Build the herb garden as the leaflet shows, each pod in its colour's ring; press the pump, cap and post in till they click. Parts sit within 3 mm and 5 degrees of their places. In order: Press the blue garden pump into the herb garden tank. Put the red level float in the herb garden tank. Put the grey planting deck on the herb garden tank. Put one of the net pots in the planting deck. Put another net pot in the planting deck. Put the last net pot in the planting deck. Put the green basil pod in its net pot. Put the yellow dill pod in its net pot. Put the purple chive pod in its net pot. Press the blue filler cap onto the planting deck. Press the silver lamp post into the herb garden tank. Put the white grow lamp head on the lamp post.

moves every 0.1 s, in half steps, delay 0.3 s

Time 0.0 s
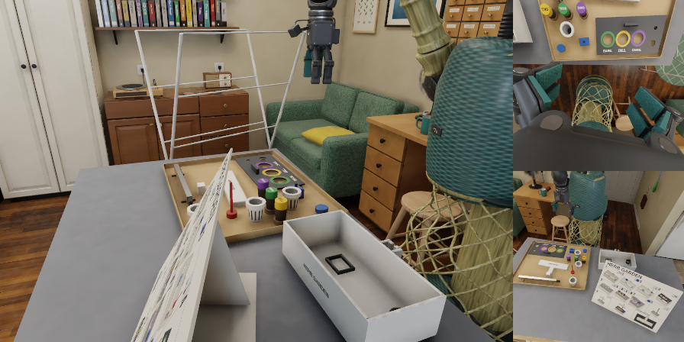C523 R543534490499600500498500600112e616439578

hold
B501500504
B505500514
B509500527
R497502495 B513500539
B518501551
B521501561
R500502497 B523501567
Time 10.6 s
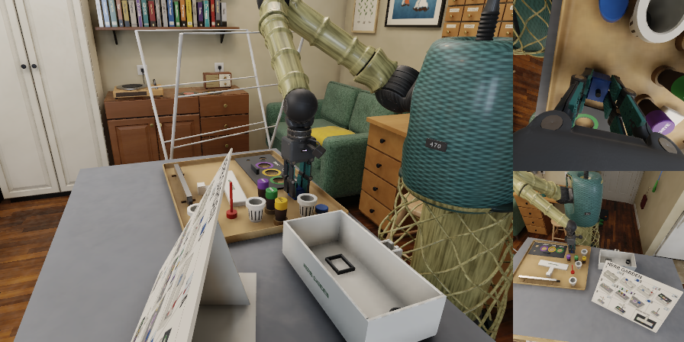C523 R530605469499600500408499460029e518481569

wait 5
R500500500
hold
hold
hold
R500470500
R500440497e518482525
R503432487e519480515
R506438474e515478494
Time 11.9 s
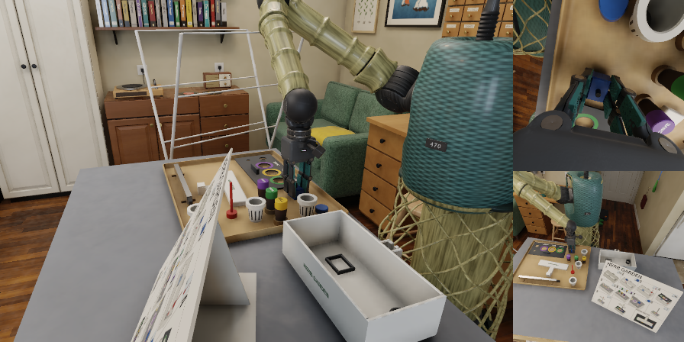C523 R529603470499600500408500460029e519480570

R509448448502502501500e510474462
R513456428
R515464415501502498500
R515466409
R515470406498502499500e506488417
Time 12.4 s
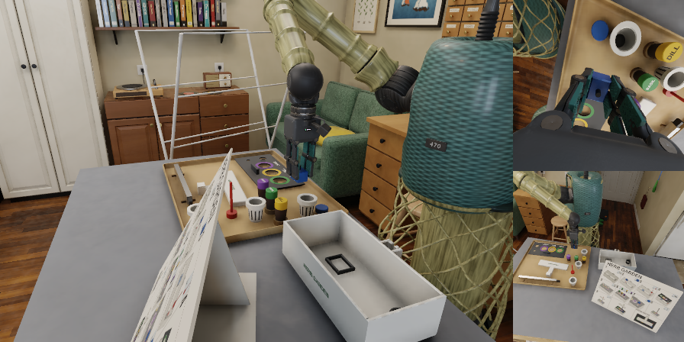C523 R531587459499600501408499461029e523473565

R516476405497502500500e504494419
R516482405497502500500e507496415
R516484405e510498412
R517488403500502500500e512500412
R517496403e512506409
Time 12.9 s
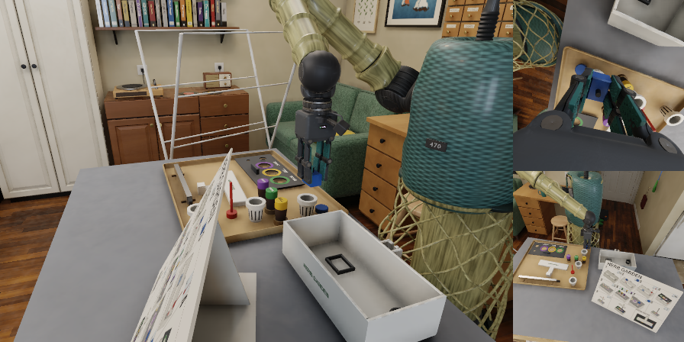C523 R535579433500600501407500463029e525470541

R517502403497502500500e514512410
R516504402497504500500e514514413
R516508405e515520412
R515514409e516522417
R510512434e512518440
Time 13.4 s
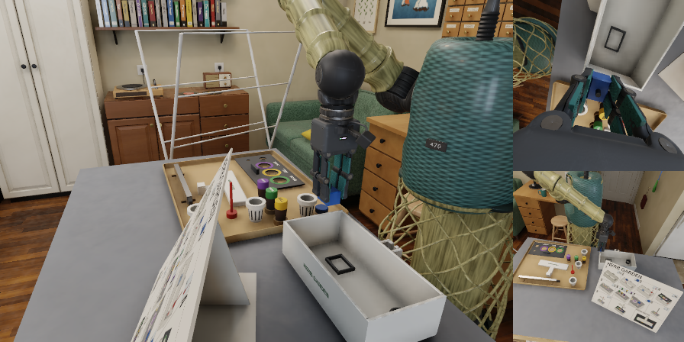C523 R540578406500600501406501465029e529472515

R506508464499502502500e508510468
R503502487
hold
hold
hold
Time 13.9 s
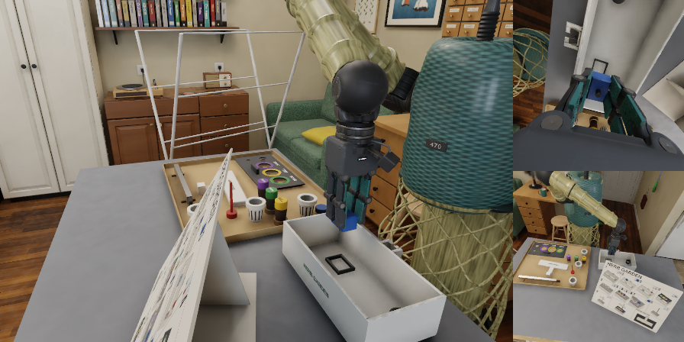C523 R543581391500600501406500466029e532476501

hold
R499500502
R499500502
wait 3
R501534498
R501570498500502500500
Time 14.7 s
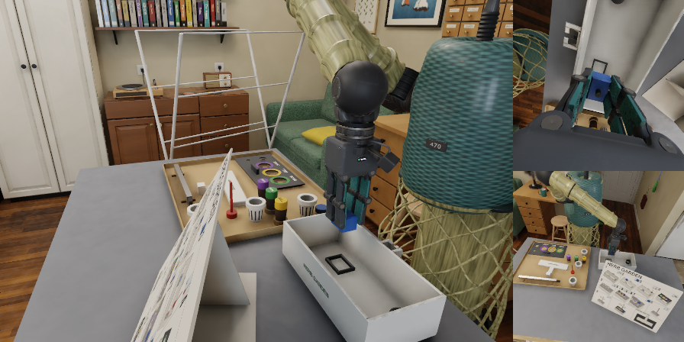C523 R543581391500600500406500466029e532476501

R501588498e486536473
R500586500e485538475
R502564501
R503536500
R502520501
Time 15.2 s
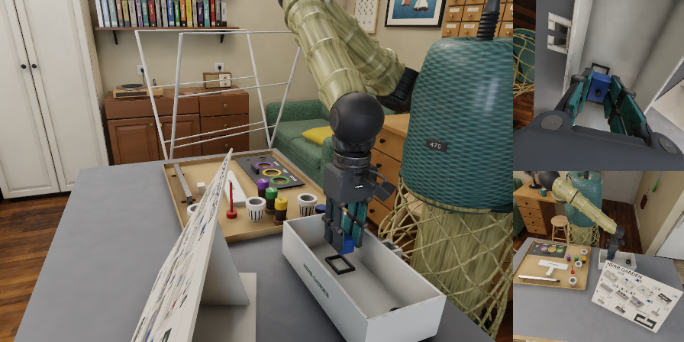C523 R542599391500600501406500467029e529483495

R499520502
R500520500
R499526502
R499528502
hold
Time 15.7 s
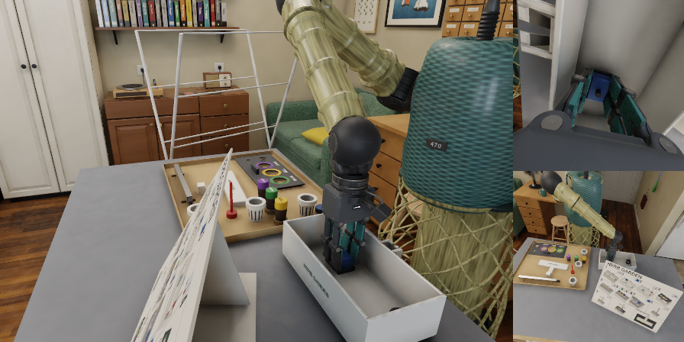C523 R543604391499600500406500467029e529485493

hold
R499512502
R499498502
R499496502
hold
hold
